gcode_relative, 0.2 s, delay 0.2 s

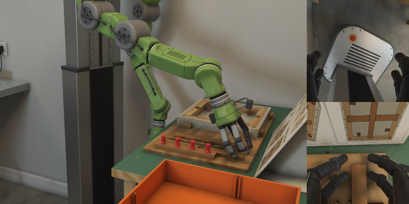R 708 -102 865, 46 14 -88, 29 -96 0, 34, tips 18 -25 147, 18 25 147, -18 25 147, -18 -25 147. L 138 154 571, 6 -17 -98, 43 -89 18, 126, tips 18 74 147, 18 -74 147, -18 -74 147, -18 74 147. Base. Camera 1198 -1064 1308, -64 72 -28, 74 67 2

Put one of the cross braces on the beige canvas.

T1 G91 G1 X2.1 Y0.4 Z8.4 A0.0 B0.0 C0.0 S34.1
